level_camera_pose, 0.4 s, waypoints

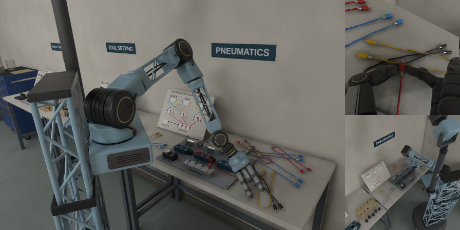R 369 782 1044, 63 71 -32, -31 -15 -94, 21, tips 0 -23 157, 30 121 161, 0 21 160, -30 125 157. Camera 795, -2 37 93, 100 6 0
R592696511563571468469485406021t500500500i500500500m500500500r500500500

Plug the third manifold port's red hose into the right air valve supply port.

R592696511563571468469485406008t500506501i500504496m500492500r500499501
